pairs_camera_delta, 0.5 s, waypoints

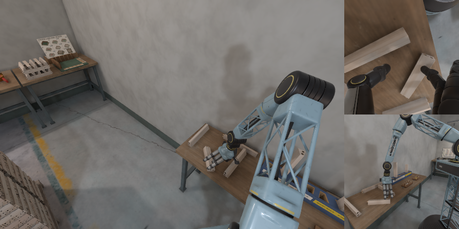R 354 329 1110, -9 71 70, -96 14 -26, 80, tips 0 -41 176, 30 125 157, 0 62 180, -30 125 157. Base. Camera 1021, 0 -77 -64

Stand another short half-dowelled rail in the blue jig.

position x=+0 y=-3 z=-3 rotation rx=+0.0 ry=+0.1 rz=-0.1 grip=-22 thumb thumb_x=+0 thumb_y=+0 thumb_z=+0 index index_x=+0 index_y=-1 index_z=+0 middle middle_x=+0 middle_y=-22 middle_z=-1 ring ring_x=+0 ring_y=+0 ring_z=+0 | base forward=+0 left=+0 turn_left=+0.0
